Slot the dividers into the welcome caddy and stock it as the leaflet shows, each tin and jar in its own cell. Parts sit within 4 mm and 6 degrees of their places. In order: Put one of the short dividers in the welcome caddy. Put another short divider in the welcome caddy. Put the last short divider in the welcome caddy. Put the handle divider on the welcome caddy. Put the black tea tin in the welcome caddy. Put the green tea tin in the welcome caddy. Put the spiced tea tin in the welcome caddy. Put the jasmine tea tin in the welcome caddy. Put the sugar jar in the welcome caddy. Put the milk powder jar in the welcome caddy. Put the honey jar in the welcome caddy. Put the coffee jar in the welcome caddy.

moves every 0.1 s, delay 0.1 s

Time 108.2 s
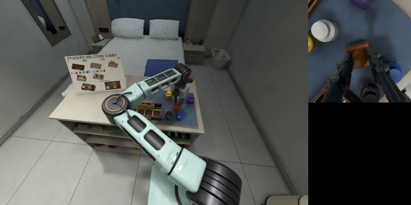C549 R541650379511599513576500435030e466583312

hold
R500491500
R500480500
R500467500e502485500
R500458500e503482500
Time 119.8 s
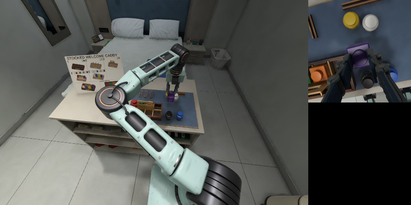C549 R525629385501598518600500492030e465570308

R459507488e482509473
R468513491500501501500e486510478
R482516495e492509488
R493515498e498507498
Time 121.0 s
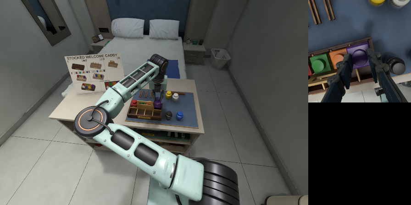C549 R505637378501599517599501489030e455576294

R499505497
R499505498501500500500
R500505499
R500505500
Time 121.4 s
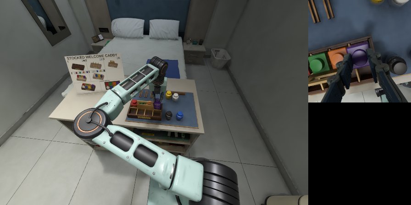C549 R505639377501598518599501489030e454577293

R500505500
R500505500
R501505500
R500505500
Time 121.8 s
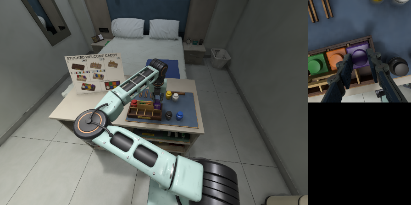C549 R505641377501598518599501489030e454578292

R500505500
R500505500
R500505500
R500505500
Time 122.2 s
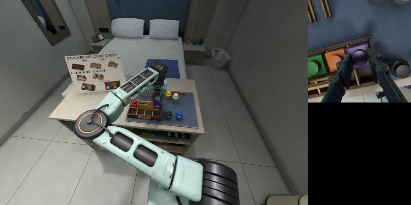C549 R505644377501598518599501489030e454579293

R500505500
R500504500e500506501
R500504500
R500505500
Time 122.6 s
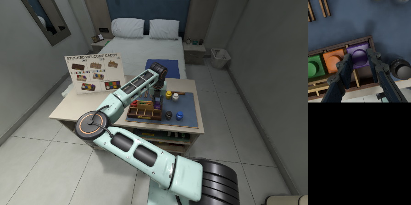C549 R505646377501598518599501489030e454581293

R500505500
R500505500
hold
hold
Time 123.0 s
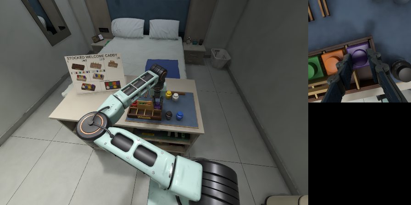C549 R505648377501598518599501489030e454582293

R500502499499500500510
hold
hold
hold
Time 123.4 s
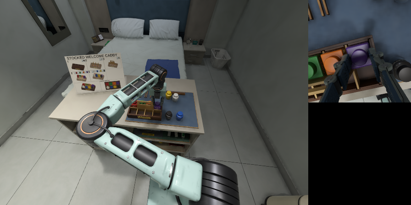C549 R505648377501598517599501489040e454582293

hold
hold
R500490500
R502481502501500500500
R511479508504496500500
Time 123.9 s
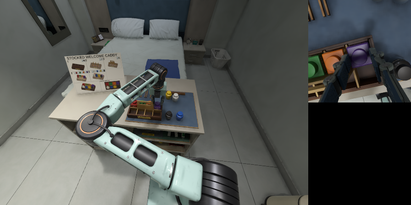C549 R505645377501598517599501489040e454581293

R522482514508492501500e507491512
R530490519510490502500e511495520
R535497522512489501519e514497524
R536500524513488501500e516497526
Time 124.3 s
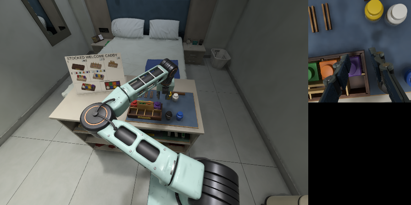C549 R515639384497596529600503502040e457577298

R536499523513488501500e521496530
R537499523513488502500e523499532
R535500522512488502500
R531500520511490501500
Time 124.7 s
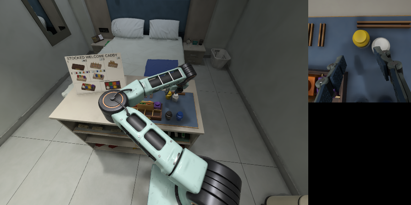C549 R532639394487588546598503521059e466576311

R526502517510491501500
R517507511507494500500
R508511504503498500500
R502507501
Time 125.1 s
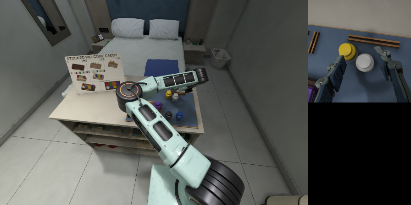C549 R541641401481582554595501532059e476576322

hold
hold
hold
R500508499500500500489
R500515499e499512501
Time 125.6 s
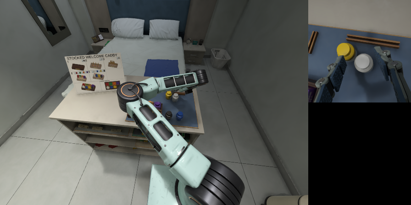C549 R542642401481581555595501532059e477577323

R500518500500500499500
R500518500
R500515500
R500511500
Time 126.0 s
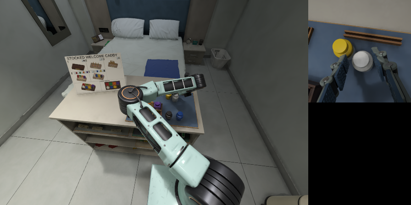C549 R541649401481582555595500532048e477582323

R500505500
R500501500
R500500500500500500460
R500500500500500500460
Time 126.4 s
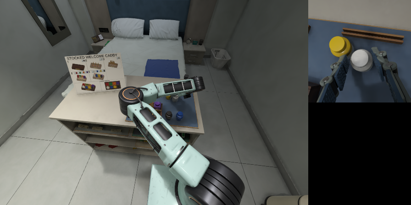C549 R541652401481582555595500532048e477583323

R500500500500500500460
R500500500500500500460
hold
hold
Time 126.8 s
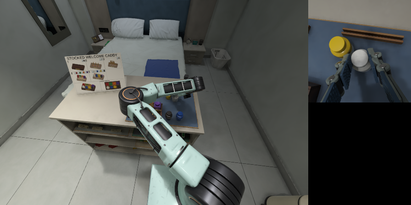C549 R541652401481582555595500532033e477583323

hold
hold
R500491500
R500480500
R500466500e499483497
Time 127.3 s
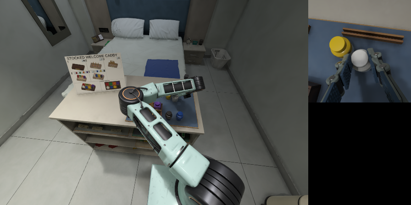C549 R541651401481582555595500532032e477582323

R500456500e499479496
R499450500e499476495
R497448500e500474494
R491452496500501500500e494476488
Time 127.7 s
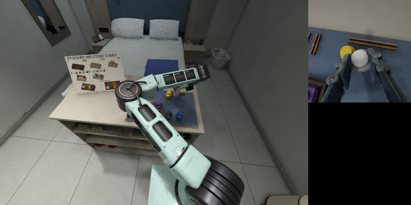C549 R541633401482582555595500532032e476573321

R483456493501503500500e486480480
R470466488501505500500e476489470
R460478483500506500500e468498461
R455490480500507500500e465506455
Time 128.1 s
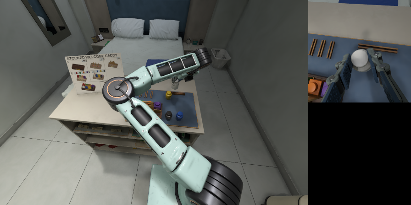C549 R533614397484582556596500528032e470565313

R454497480500507500500e466512452
R453500480500507500500e470515450
R453500480500507501500e474516449
R454500479500507501500e479517450
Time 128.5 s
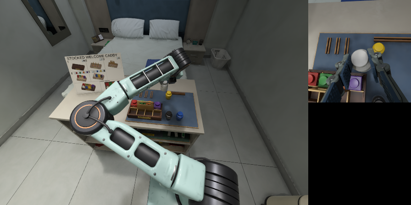C549 R513612388490581557599500517032e455570291

R454500479499507500500e483518451
R453500480499507500500e487519453
R452500479500507500500e491520454
R452500479500507500500e494520456
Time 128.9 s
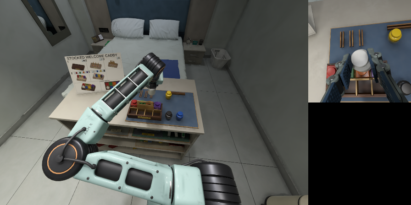C549 R493612379497582557600500506032e447578269

R453501479500507501500e497520461
R454508480500507501500
R458517482500506501500e501533472
R468531486500505500500e505554488
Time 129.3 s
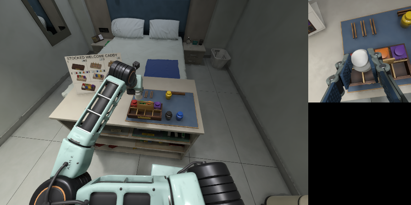C549 R472613370503582558600500495032e446588251

R479541491499503500500e509566498
R491543496e512559503
R498539499499500501500e512546502
R501529500e510531502
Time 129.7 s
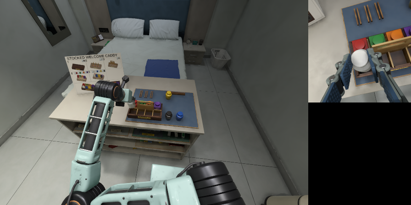C549 R462629366507581558599500489032e449613248

R501518500e507520502
R500509500e504512502
hold
hold
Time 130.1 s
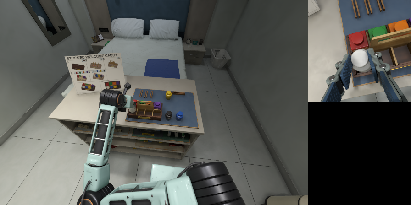C549 R462638366506582557599500489032e453623249

hold
hold
R501502501
R501503502500501500500
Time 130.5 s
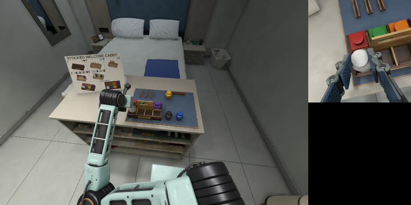C549 R462638366506582557599500489032e453623249

R500504503e500499499
R499504502e499497497
R500505501e501502498
R501505500e503508501
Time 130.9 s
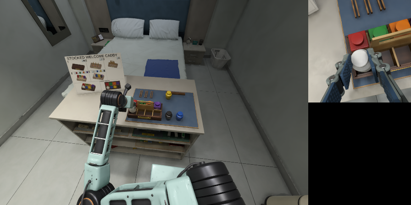C549 R462640367506582557599500489032e453623249

R501505500e503507501
R500505500e502505499
R500505500
R500505500
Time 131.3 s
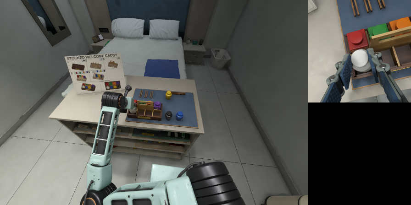C549 R462643367506582557599500488032e454626249

R500504500
R500504500
R500505500
R500505499
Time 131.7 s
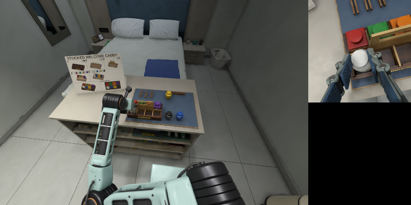C549 R462645367506582557599500488032e454627248

hold
R500500500e502504501
hold
R500500500
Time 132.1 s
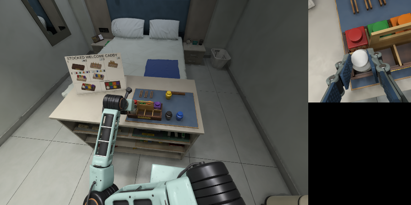C549 R462646367506582557599500489032e455628248

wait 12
R500500500
R500502500
R500503500e500504499
R500503500e500506500
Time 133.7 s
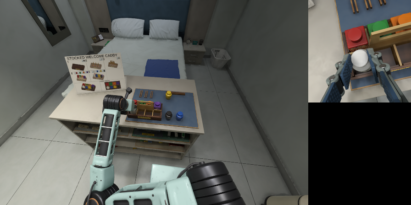C549 R462647367506582557599500488032e455629248

R500503500e500505500
R500503500e499503498
R500504500e499503499
R500504500e500505499
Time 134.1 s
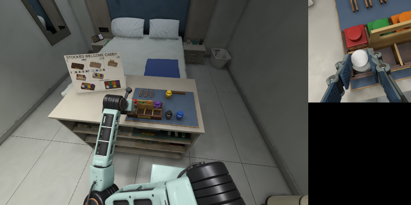C549 R462646367506582557599500489032e455628248

R500503500e500504500
R500503500e500504499
R500503500e500504499
hold
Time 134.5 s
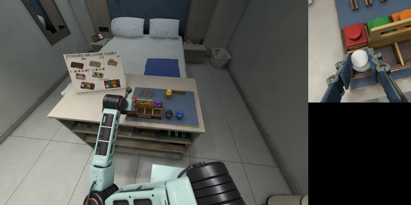C549 R462646367506582557599500489032e455628248

hold
hold
hold
R500501500500500500510
hold
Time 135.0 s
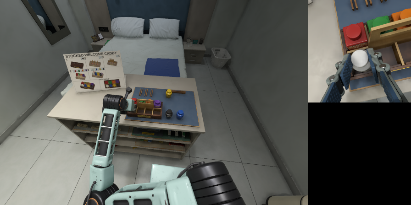C549 R462646367506582557599500489032e455628248

hold
hold
hold
hold
R500490500
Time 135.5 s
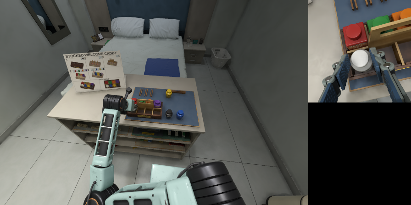C549 R462646367506582557599500489042e455629248

R501478500500500500516e491481501
R507466499e485463500
R516460498499500500500e481444497
R532467497498500500500e483436497
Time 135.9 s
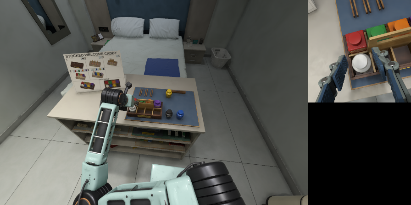C549 R464635367506582557599500489058e451620248

R545481496496500500500e489448504
R552492495496500500500e495468516
R553498495496501500500e497483521
R554500494495501500500e498486528
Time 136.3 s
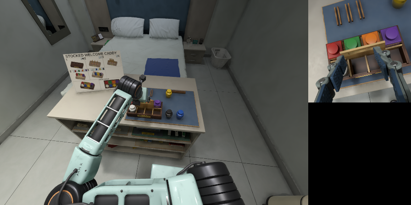C549 R484627365505585552599501489058e446597251

R553500495495500500500e500484534
R554500495495500500500e502480538
R553501494496500500500e505482540
R554501494496501500500e509482545
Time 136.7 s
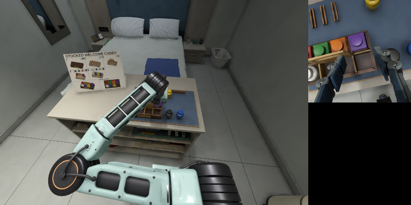C549 R507627362504589546599501489058e446589265

R554500495495501500500e513481550
R554500495495500500500e516481551
R552503494495500500500e521482550
R544511495496500500500e519491542
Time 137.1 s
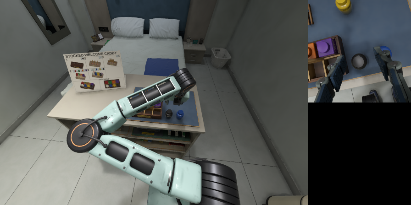C549 R531628360503591540599501489058e452581287

R532520497
R517522498499501499500
R506517499499501499500
R501509499
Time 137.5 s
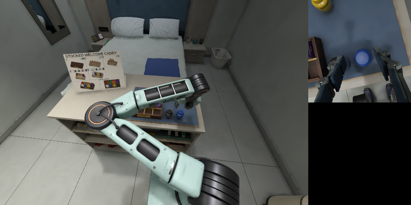C549 R543636358503593537599501489058e458579301

R500503500
hold
hold
R499508500500500500490
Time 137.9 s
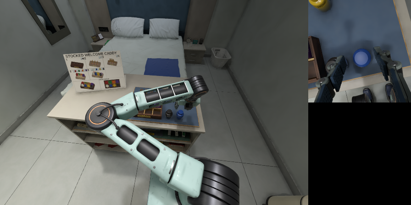C549 R543637358504593537599501489058e458580301

R498516500e497512498
R499520500e498513499
R500520500e499513500
R500516499
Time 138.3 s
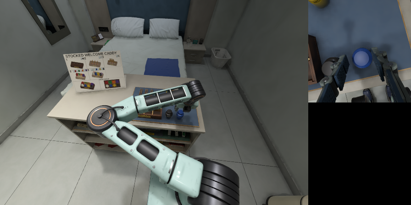C549 R542644359504593537599500489048e458584301

R500511499
R500506500
R500502500
hold
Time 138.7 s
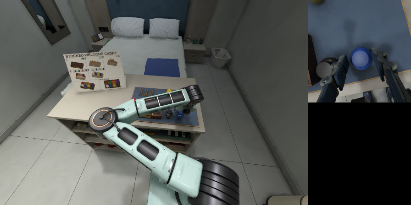C549 R542648358504593537599500489048e458587301

R500500500500500500460
R500500500500500500460
R500500500500500500460
R500500500500500500460
R500500500500500500467
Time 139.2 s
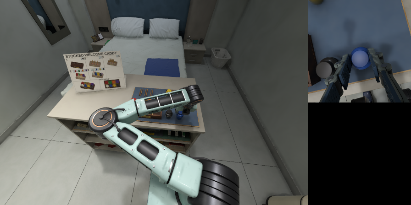C549 R542648358504593537599500489033e458587301

hold
hold
hold
R500490500
R500478500
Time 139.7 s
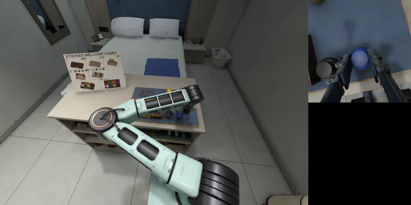C549 R542648358504593537599501489033e458587301

R500464501e501481500
R500454501e502477500
R500448500e503475500
R497446501e503474498
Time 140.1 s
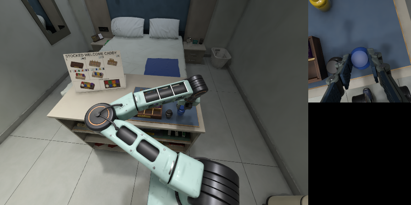C549 R542634358504593537599500489033e458579300

R488450502e499479491
R477456503e494485483
R464469503e487498474
R454482505e484509470
